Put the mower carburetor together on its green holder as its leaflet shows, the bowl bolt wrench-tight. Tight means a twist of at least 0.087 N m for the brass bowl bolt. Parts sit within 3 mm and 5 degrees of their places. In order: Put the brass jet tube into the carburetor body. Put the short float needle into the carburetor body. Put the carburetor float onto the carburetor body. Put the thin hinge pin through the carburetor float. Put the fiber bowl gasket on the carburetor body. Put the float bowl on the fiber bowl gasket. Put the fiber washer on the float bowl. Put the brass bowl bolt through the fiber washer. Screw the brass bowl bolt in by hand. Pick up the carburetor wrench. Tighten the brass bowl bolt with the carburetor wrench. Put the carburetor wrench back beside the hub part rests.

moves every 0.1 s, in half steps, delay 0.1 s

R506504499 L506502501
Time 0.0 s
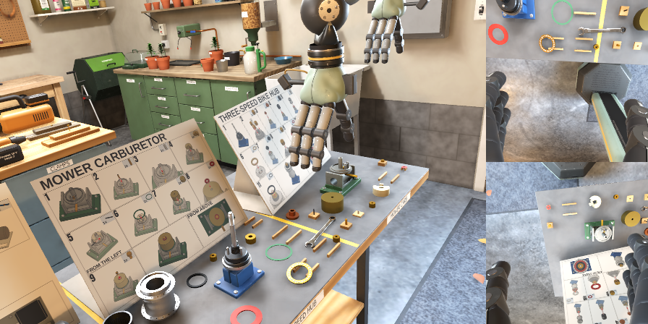C523 R594546520500600499434499425126t500425645i523574647m500574647r477574647e678477527 L534570421500600499567501574126t500576645i523426647m500426647r477426647e578484363

Ri500503499r500503499
Ri500511495r500511495
Ri500517491r500517491
Ri500519489r500519489
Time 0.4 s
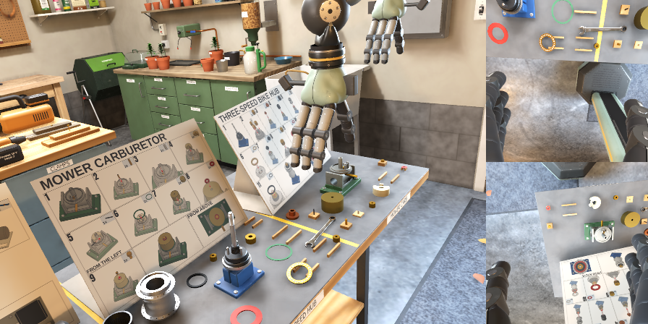C523 R594546521500600499434499425126t500425645i523583643m500574647r477583643e678477527 L534570421501600499567500574126t500576645i523426647m500426647r477426647e578484363

Ri500516489r500516489
Ri500512491r500512491
Ri500508493r500508493
Ri500505496r500505496
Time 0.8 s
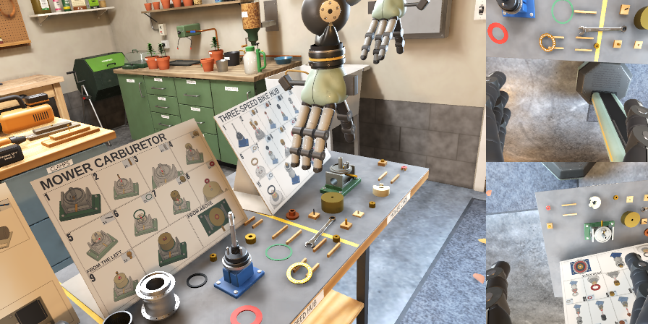C523 R594546521500600499434499425126t500424645i523600631m500574647r477600631e678477527 L534570421501600499567500574126t500576645i523426647m500426647r477426647e578484363

hold
R505496503 L503494505
R505484503e453478457 L503482505e492498481
R507468503e452460460 L503466505e491482479
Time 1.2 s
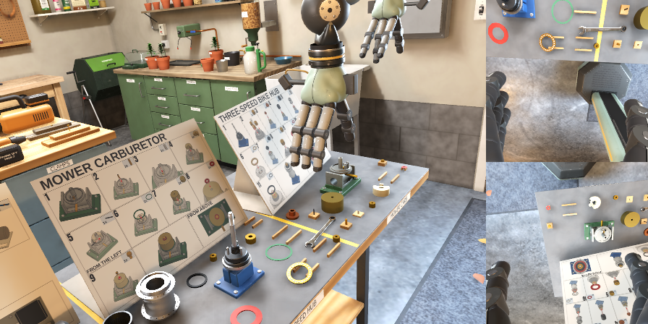C523 R593544521500600499434499425126t500424645i523603629m500574647r477603629e678475526 L534568421501600499567500574126t500576645i523426647m500426647r477426647e578483363

R507454503e453452456 L505454505e492474481
R507450503e451450450 L505450505e496472482
R505454503e449452450 L503452503e494474483
R505458503e450454454 L503456503e492476481
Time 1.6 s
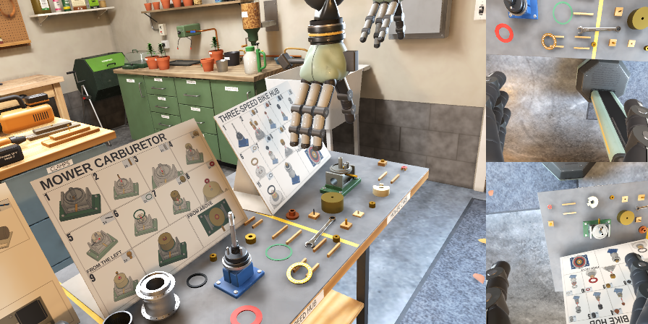C523 R594533521500600499434499425126t500424645i523603629m500574647r477603629e678465525 L534557421501600499567501574126t500576645i523426647m500426647r477426647e579473364

R505462503e451456456 L503460505e489476480
R505462503e451454456 L503460505e489476480
R505464503e449456458 L503464505e489478480
R507474503e449460467 L503474505e485482479
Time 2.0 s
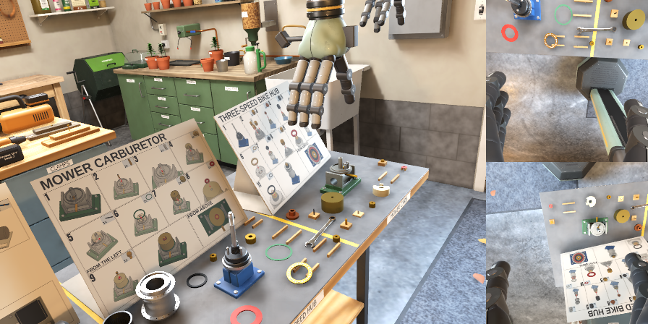C523 R593524521500600499434499425126t500424645i523603629m500574647r477603629e678456526 L534549421501600499567500574126t500576645i523426647m500426647r477426647e579464364

R507490503 L503488505e485498479
hold
R503500503
hold
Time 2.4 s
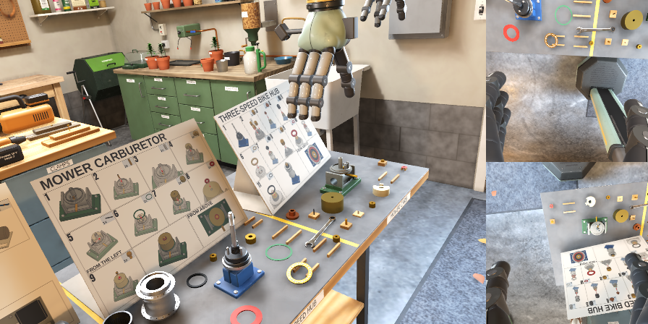C523 R594523521500600499434499425126t500424645i523603629m500574647r477603629e678454527 L534547421501600499567501574126t500576645i523426647m500426647r477426647e578462363

hold
hold
L505498505 B500504500
B500512500
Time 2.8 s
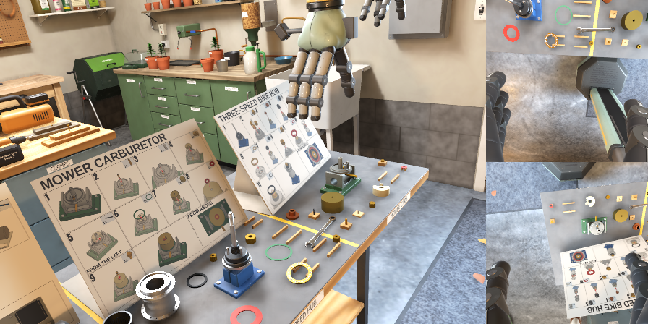C523 R594523520500600499434499425126t500424645i523603629m500574647r477603629e678454526 L534547421500600499567501574126t500576645i523426647m500426647r477426647e578462363

B500521500
B500528500
B501535500
B501542499
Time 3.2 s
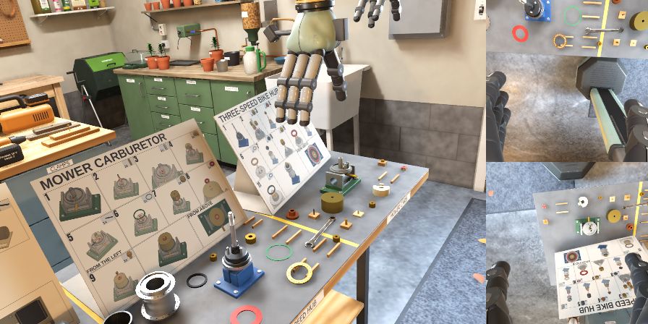C523 R585523511500600499434499425126t500424645i523603629m500574647r477603629e669454517 L526547412501600499567500574126t500576645i523426647m500426647r477426647e570462354

B501547499
B500551500
B500554500
B501556499
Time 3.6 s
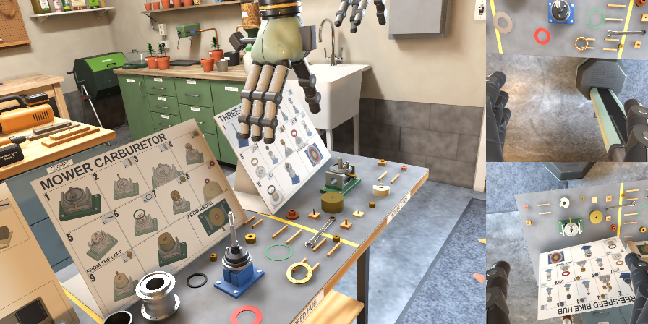C523 R570523495500600499434499425126t500424645i523603629m500574647r477603629e654454501 L511547396501600499567501574126t500576645i523426647m500426647r477426647e554462338

B501557499
B501555500
B500554500
B500551500
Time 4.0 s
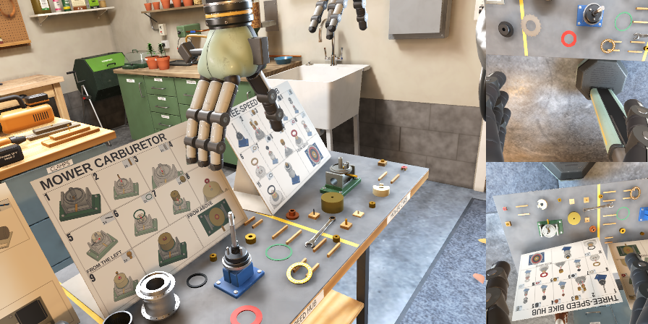C523 R553523477500600499434499425126t500424645i523603629m500574647r477603629e637454483 L494547378501600499567500574126t500576645i523426647m500426647r477426647e537461320

B500546499
B502539500
B501534500
B500529500
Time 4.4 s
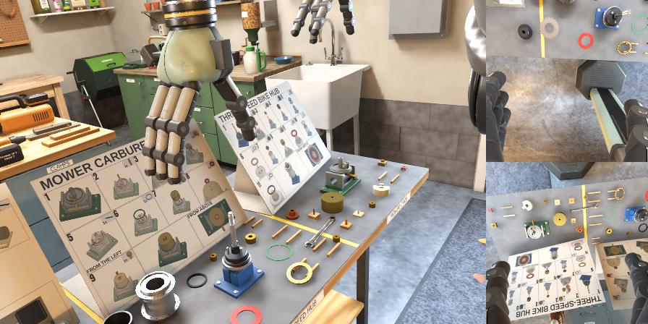C523 R542523466500600498433499426126t500424645i523603629m500574647r477603629e619453464 L482547367501600498568501574126t500576645i523426647m500426647r477426647e524464304

B500522500
B500513500
L520490514
hold
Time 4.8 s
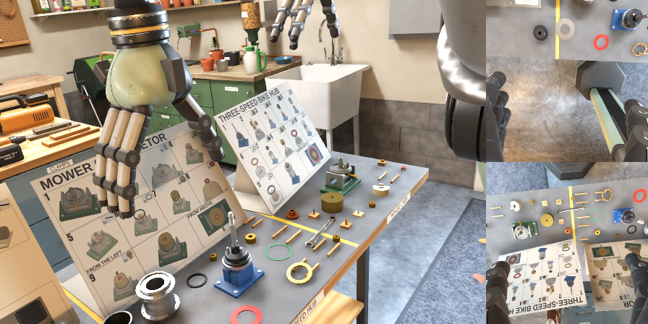C523 R537523459500600499433500425126t500424645i523603629m500574647r477603629e616453460 L477547360501600499567500574126t500576645i523426647m500426647r477426647e520463299

hold
hold
hold
hold
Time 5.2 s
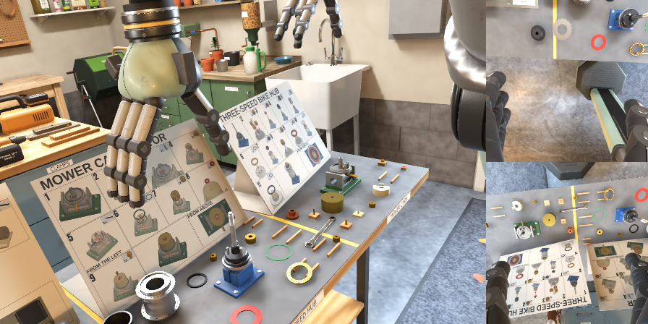C523 R537523460500600499433499426126t500424645i523603629m500574647r477603629e615453460 L477547361501600499567500574126t500576645i523426647m500426647r477426647e520464299

hold
R509500504
hold
hold
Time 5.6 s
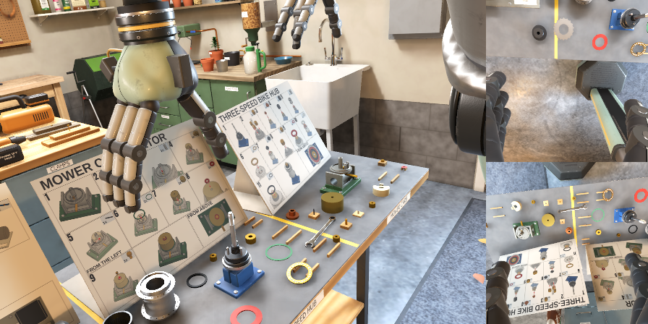C523 R538523460500600499433499426126t500424645i523603629m500574647r477603629e616453460 L477547361501600499567500574126t500576645i523426647m500426647r477426647e520464299

R503510497t500502500m500498500
R505524495t500506500m500494500
R509544496t500509500m500491500
R512562499499500502500t500510500m500490500
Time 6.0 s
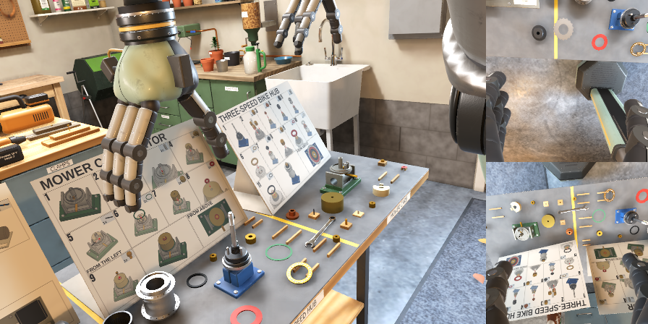C523 R538529459500600499433500426119t500430645i523603629m500567647r477603629e616455464 L477547360501600499567500574126t500576645i523426647m500426647r477426647e520464299

R516582500t500510500m500490500
R518596498t500508500m500490500e497538556
R517608494t500507499m500490499e491542551
R519614492499500502500t500506499m500489499e486548553
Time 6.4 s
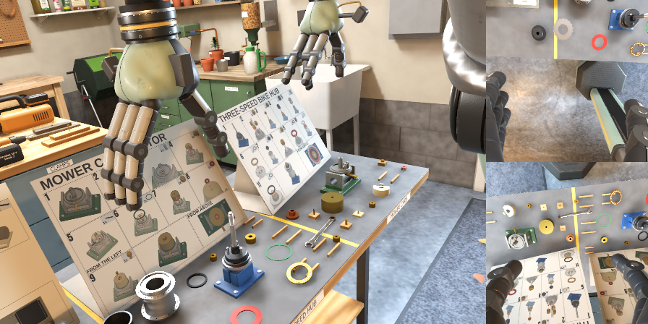C523 R541550459499600499433499426096t500440646i523603629m500555647r477603629e615464477 L477547361501600499568500574126t500576645i523426647m500426647r477426647e520464299

R519614494t500506499m500489499e483550549
R519616495t500507500m500489496e477552542
R521616495499500502500t500508500m500489491e474556537
R519616495t500509500m500489487e469558534
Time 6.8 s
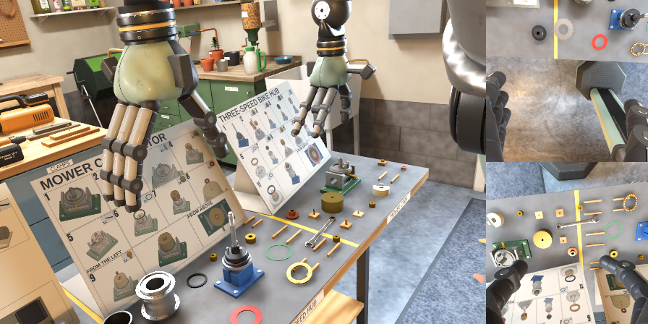C523 R544576457498600498433497426074t500448645i523603629m500540642r477603629e610475486 L477547360501600499567500574126t500576645i523426647m500426647r477426647e520464299

R519616495t500509497m500490489e466560530
R519616494499500502500t500509493m500490493e465564527
R519614495t500509491m500490497e467566524
R518604496t500509488m500491499e468564520
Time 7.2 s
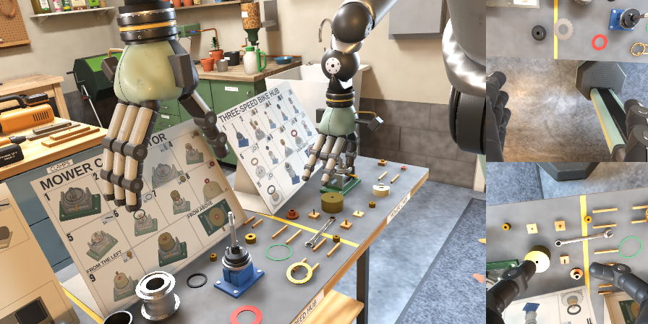C523 R547602456498600497433496426050t500459640i523603629m500527631r477603629e602489492 L477547361501600499568500574126t500576645i523426647m500426647r477426647e520464299

R516590496t500509489m500490499e473558517
R514574499499500502500t500509493m500495500e480548511
R512554497t500508497m500495500e485540508
R508536498t500507500m500497500e494538512
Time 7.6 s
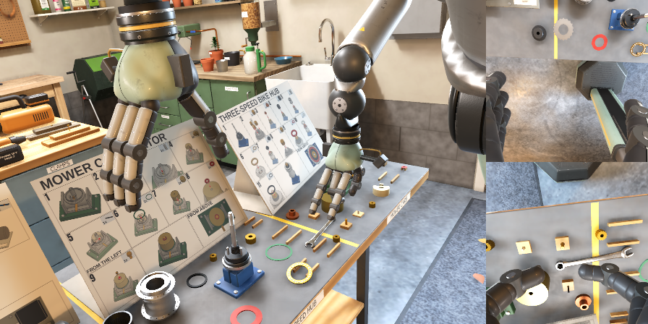C523 R550619456497600496433495426030t500470628i523603629m500519631r477603629e597500494 L477547361501600499568500574126t500576645i523426647m500426647r477426647e520464299

R504518499t500506501
Rt500506500
Rt500505500
Rt500505500
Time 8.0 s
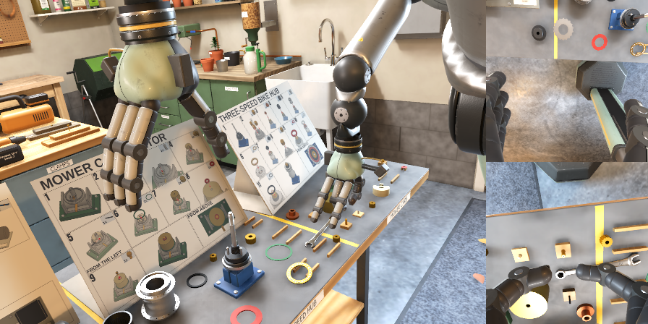C523 R550622456497600496433495426022t500477629i523603629m500516630r477603629e597503495 L477547361501600499568500574126t500576645i523426647m500426647r477426647e520464299

Rt500505500
Rt500501499m500498499
R504498501t500503498i500497503m500493497r500497503
Rt500502500i500499500m500500501r500499500
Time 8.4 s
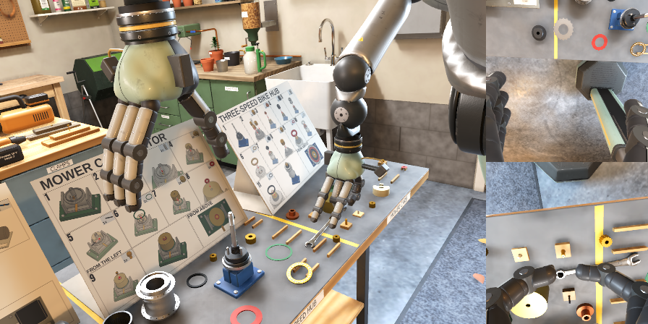C523 R550621456497600496433495426016t500480629i523602629m500514629r477602629e597503495 L477547361501600499568500574126t500576645i523426647m500426647r477426647e520464299

R504498499t500503499i500499501m500498499r500499501
Rt500501501i500501499m500503502r500501499
Ri500504497r500504497
Ri500503497r500503497
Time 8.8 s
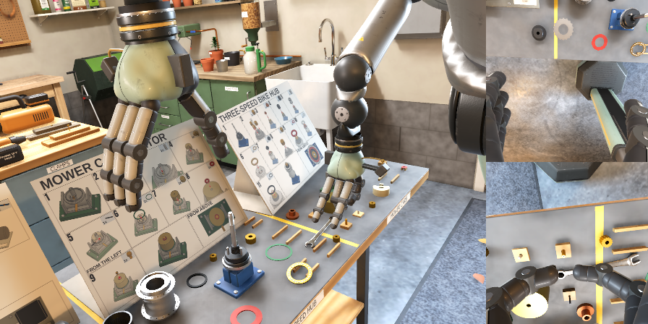C523 R550621456497600496433495426015t500482629i523601630m500515630r477601630e597503495 L477547361501600499568500574126t500576645i523426647m500426647r477426647e520464299

R502506501i500501499r500501499
R501518504500498502500m500501500
R501528504
R501534504e499544515
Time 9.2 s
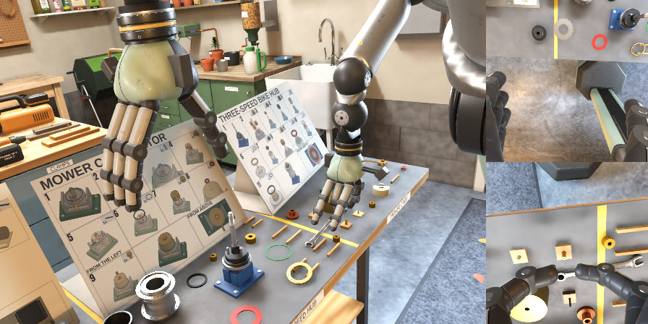C523 R549625456496600496434495425016t500482629i523603629m500516631r477603629e596506496 L477547361501600499568500574126t500576645i523426647m500426647r477426647e520464299

R502532501e502552516
R502524501e503540512
R502512501e501524506
R502504500
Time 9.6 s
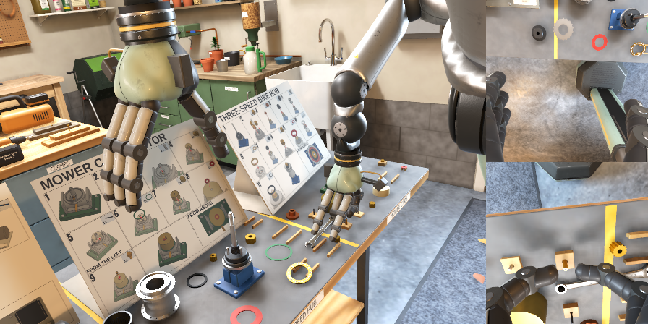C523 R549631457496600496433494426016t500482629i523602629m500516631r477602629e597514498 L477547361501600499568500574126t500576645i523426647m500426647r477426647e520464299

hold
hold
hold
Rt500504500m500496500
Rt500506500m500495500
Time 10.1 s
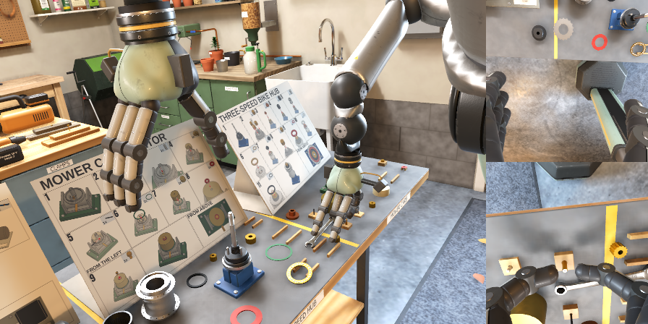C523 R549631457496600496433495426015t500483629i523602629m500515631r477602629e597514498 L477547361501600499568500574126t500576645i523426647m500426647r477426647e520464299

Rm500495500
Rt500504500m500495500
Rt500504500m500495500
Rm500495500
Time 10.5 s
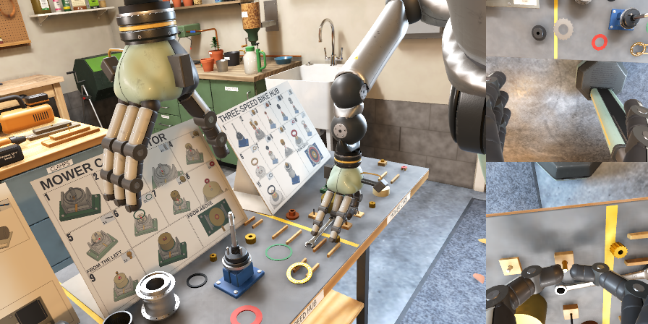C523 R549631457496600496433495426003t500488630i523602629m500509631r477602629e597514498 L477547361501600499568500574126t500576645i523426647m500426647r477426647e520464299

Rt500504499m500495499
Rt500505499
Rt500501498
Rt500502497i500497502m500494496r500497502
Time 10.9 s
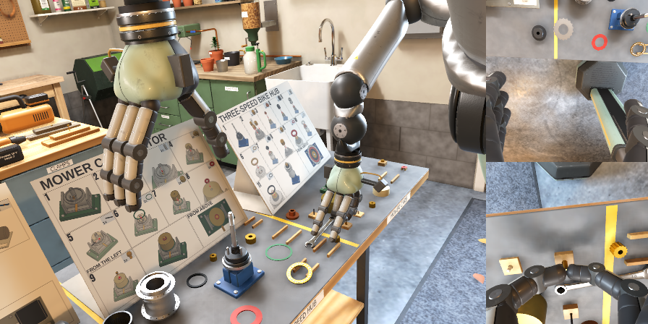C523 R549631457496600496433495426000t500490630i523602629m500507631r477602629e597514498 L477547361501600499568500574126t500576645i523426647m500426647r477426647e520464299

Rt500503497i500494505m500493495r500494505
Rt500505497i500494505m500492495r500494505
Ri500494505m500491495r500494505
R504492499i500494505r500494505
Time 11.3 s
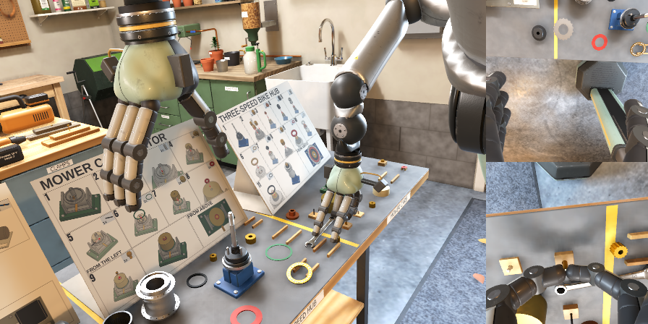C523 R549631457496600496433495426000t500489629i523596635m500507631r477596635e597514498 L477547361501600499568500574126t500576645i523426647m500426647r477426647e520464299

R504480499i500493505r500493505
R505466511i500493504r500493504
R507458531
R511452557501500498500i500494503r500494503
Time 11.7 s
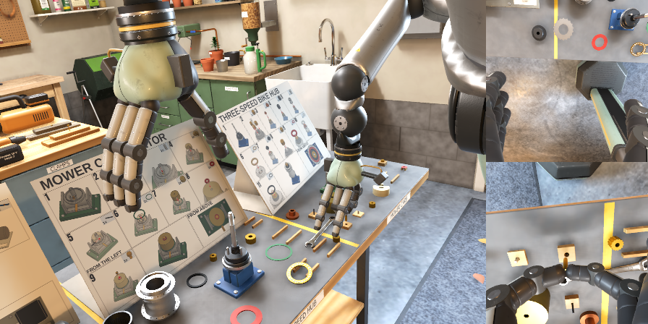C523 R550624460496600496434495425000t500489629i523588640m500506631r477588640e601510500 L477547360501600499568500574126t500576645i523426647m500426647r477426647e520464299

R515448583i500493504r500493504
R517446599501500498500e564462518
R521446606i500494503r500494503e566472518
R521448608501500498500e564490518
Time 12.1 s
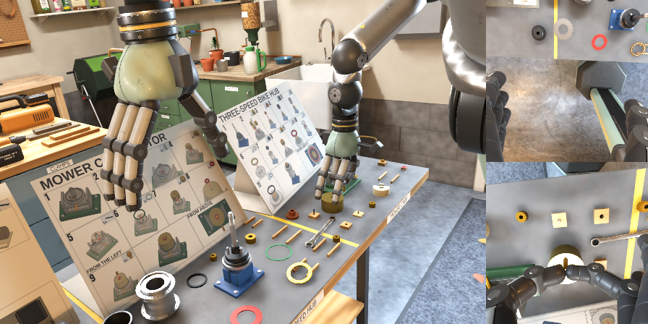C523 R553613480497600497434496425000t500489629i523581644m500506631r477581644e615503504 L477547361501600499568500574126t500576645i523426647m500426647r477426647e520464299

R521452608503500497500e553496514
R519460600e542506513
R516470585e529508510
R513486565504500499500
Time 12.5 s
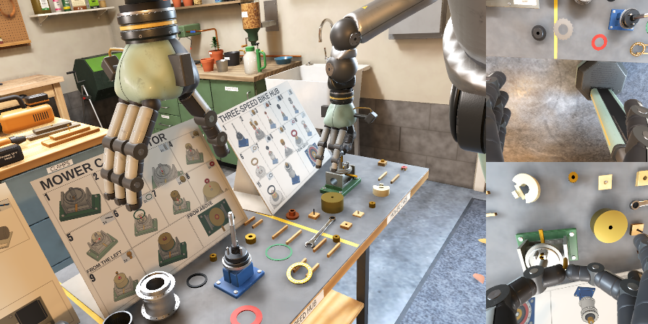C523 R557604502498600498434498425000t500489629i523579645m500506631r477579645e626503507 L477547361501600499568500574126t500576645i523426647m500426647r477426647e520464299

R508498545
R506504525
R504502509501500498500
hold
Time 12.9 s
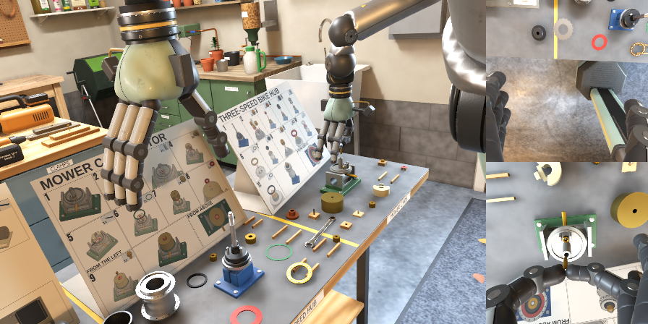C523 R558604509499600500434500425000t500489629i523579645m500506631r477579645e627504508 L477547361501600499568500574126t500576645i523426647m500426647r477426647e520464299

hold
hold
hold
hold
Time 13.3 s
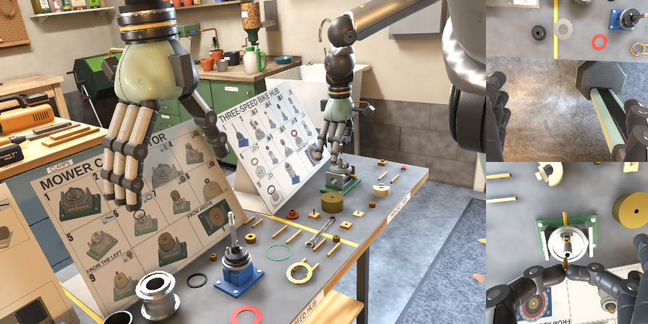C523 R558604509500600500434500425000t500489629i523579645m500506631r477579645e626503507 L477547361501600499568500574126t500576645i523426647m500426647r477426647e520464299

R501500498
hold
hold
hold
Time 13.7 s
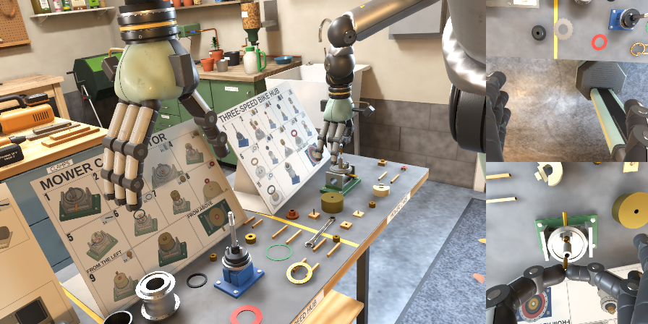C523 R558605509500600500434500425000t500489629i523579645m500506631r477579645e626504507 L477547361501600499568500574126t500576645i523426647m500426647r477426647e520464299

R501500498
R500502498500500502500
R500504498
R500506498
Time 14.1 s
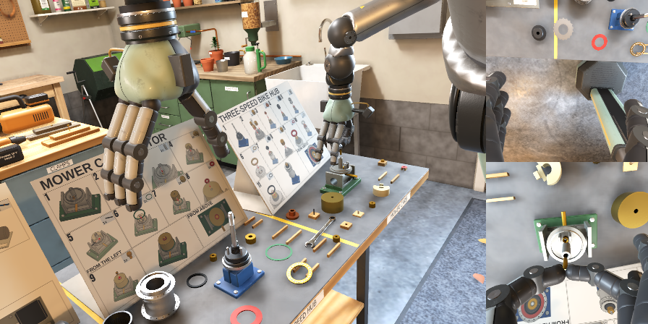C523 R558605509499600500434500425000t500489629i523579645m500506631r477579645e626504508 L477547361501600499568500574126t500576645i523426647m500426647r477426647e520464299

R500508498
R502508500t500504497i500499500m500494496r500499500
R502508500t500503498i500502499m500496497r500502499
R502508500i500505497r500505497
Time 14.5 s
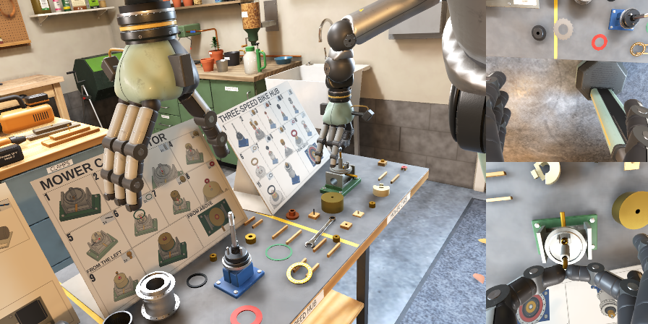C523 R557607509499600500434500425000t500489629i523578645m500506631r477578645e626505508 L477547361501600499568500574126t500576645i523426647m500426647r477426647e520464299

R502506500i500507497r500507497
R502508500i500506497m500496498r500506497
R504508499
R503508497i500503498r500503498
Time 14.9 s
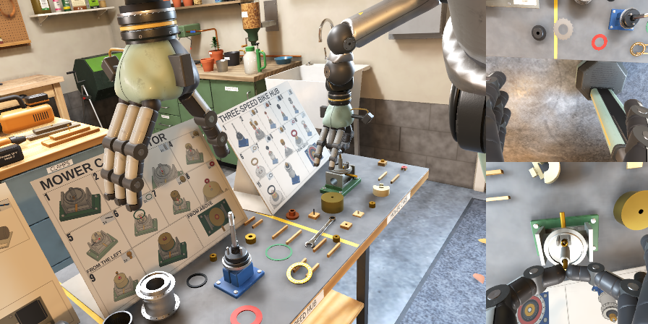C523 R557609509499600500434500425000t500489629i523586641m500506631r477586641e625506508 L477547361501600499568500574126t500576645i523426647m500426647r477426647e520464299

R501508498
R502508500
R502506500
hold
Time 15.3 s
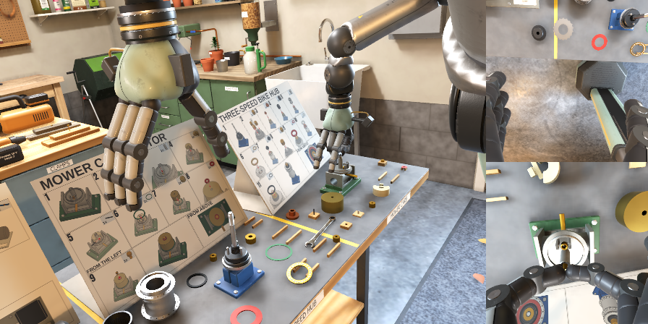C523 R557611509499600500434500425000t500489629i523588640m500506631r477588640e625507508 L477547361501600499568500574126t500576645i523426647m500426647r477426647e520464299

hold
hold
Rt500501499m500498499
Rt500500499m500499500
Rt500499500m500501500
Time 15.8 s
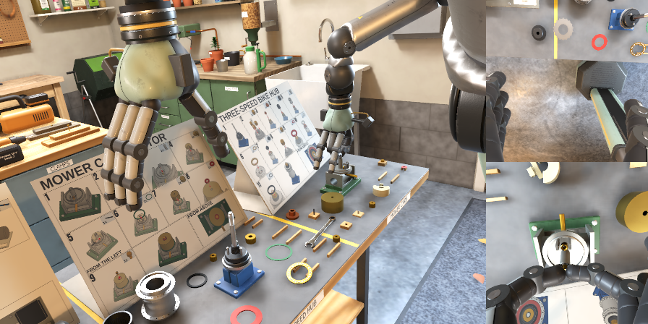C523 R557611509499600500434500425000t500489629i523588640m500506631r477588640e625507508 L477547361501600499568500574126t500576645i523426647m500426647r477426647e520464299

Rt500499500
Rt500498500m500502500
Rt500497500i500505497m500505500r500505497
Rt500494500i500510494m500508500r500510494
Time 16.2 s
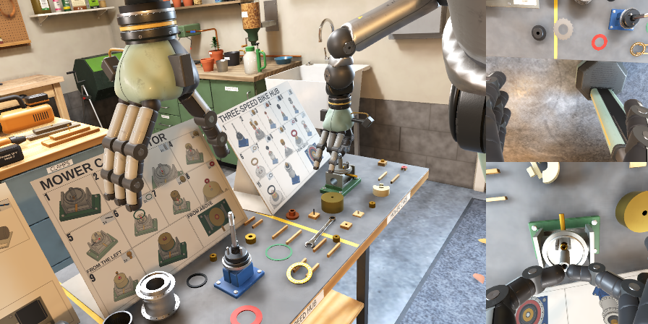C523 R557611509499600500434500425003t500487629i523589639m500508631r477589639e625507508 L477547361501600499568500574126t500576645i523426647m500426647r477426647e520464299

Rt500494500i500510493m500508500r500510493
Rt500496500i500508493r500508493
hold
Ri500507494r500507494
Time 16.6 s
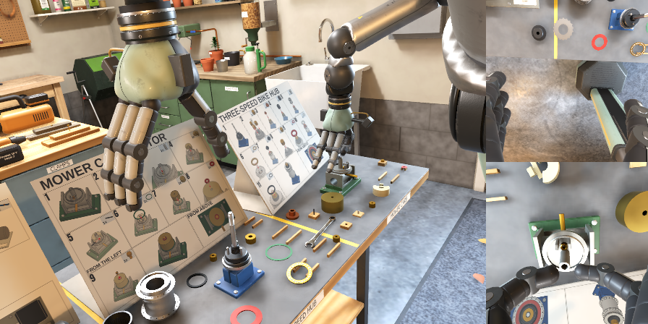C523 R557611509499600500434500425016t500482629i523597634m500516631r477597634e625507508 L477547361501600499568500574126t500576645i523426647m500426647r477426647e520464299

hold
hold
Ri500502498r500502498
hold
